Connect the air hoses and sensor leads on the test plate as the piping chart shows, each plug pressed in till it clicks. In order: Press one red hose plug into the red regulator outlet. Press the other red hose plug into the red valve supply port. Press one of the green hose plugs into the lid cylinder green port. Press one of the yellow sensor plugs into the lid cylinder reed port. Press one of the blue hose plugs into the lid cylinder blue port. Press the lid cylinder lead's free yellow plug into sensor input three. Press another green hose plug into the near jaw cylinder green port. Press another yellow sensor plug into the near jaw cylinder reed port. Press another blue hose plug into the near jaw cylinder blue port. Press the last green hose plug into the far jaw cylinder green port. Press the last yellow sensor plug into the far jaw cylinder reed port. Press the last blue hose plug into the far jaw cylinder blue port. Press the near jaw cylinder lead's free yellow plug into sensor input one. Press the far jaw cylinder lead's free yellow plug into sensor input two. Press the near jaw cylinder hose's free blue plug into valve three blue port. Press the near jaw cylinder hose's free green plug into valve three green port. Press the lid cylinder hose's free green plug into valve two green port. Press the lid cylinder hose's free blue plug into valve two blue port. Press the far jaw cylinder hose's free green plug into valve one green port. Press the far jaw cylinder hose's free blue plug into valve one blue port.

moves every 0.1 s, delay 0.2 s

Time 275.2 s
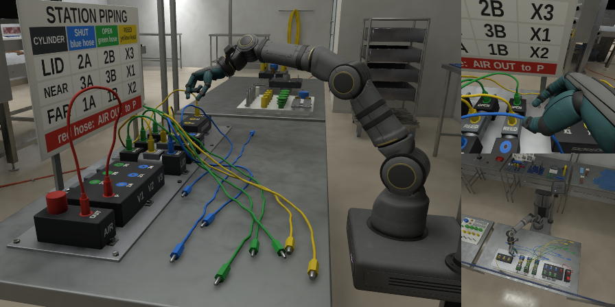C518 R472550539465575445414497551011t513522604i513556605m506537562e574534509

R527506514521496490500
R527506513521496490500
R527505514521496490500
R526506513521496490500
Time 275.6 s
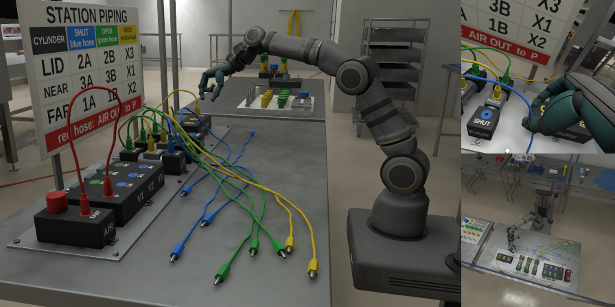C518 R482552545477590463411495545011t513523604i513556605m506537562e578531506

R526506514521496490500
R525507514521496490500
R525507515520496490500
R524508515520496490500
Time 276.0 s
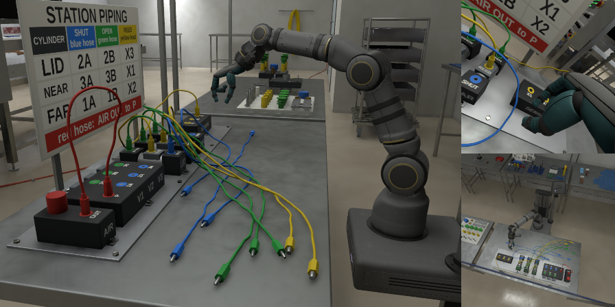C518 R493555551490599490408495539011t513523604i513556605m506537562e583527502

R523508516520496490500
R522509517521495490500
R521509517521495491500
R520510518521496491500
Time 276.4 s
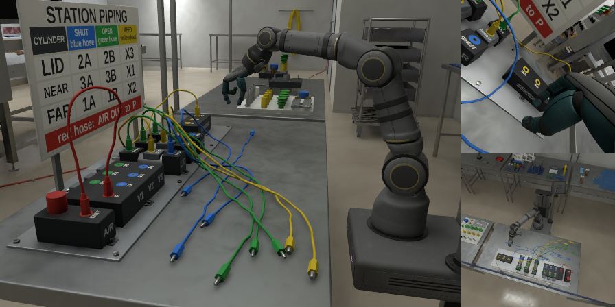C518 R502557557501599515406496533011t513523604i513556605m506537562e588525499

R518510519521496491500
R517511520521496490500
R517512520521496490500
R517513520520496490500
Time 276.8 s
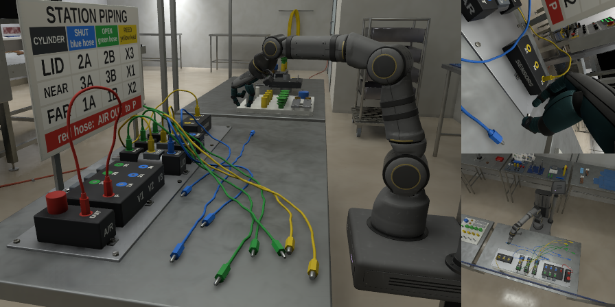C518 R509561565510591540404499527011t513523604i513556605m506537562e593523496

R516520519519497491500
R514528518517497492500
R509533511511498495500
R504531506506499497500
